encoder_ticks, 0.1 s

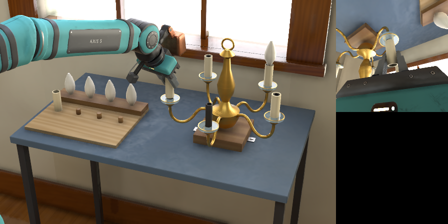R joints 20 -3 109 0 39 0, 699 -238 178, 53 -20 -82, 35 94 0, 25. Base. Camera -699 -711 912, 82 28 -49, 32 -95 -1
2281,2013,3294,2050,2492,2046,25,0,0,2048

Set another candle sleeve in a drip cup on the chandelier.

2281,2014,3299,2050,2486,2046,21,0,0,2048
